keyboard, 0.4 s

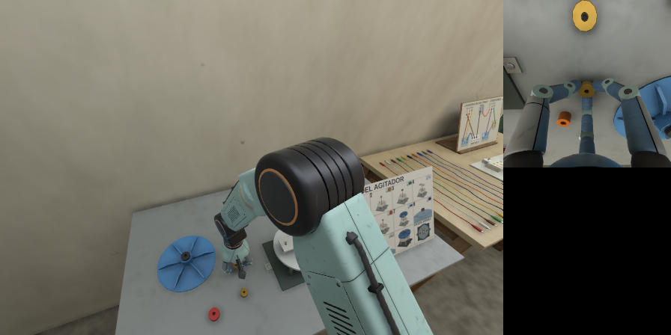R -56 702 344, 0 100 1, -98 0 19, 19, tips 0 -18 146, 15 9 146, -14 8 146. Base. Camera 721, 0 61 79, 100 0 0

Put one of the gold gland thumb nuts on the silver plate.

> r5 x15
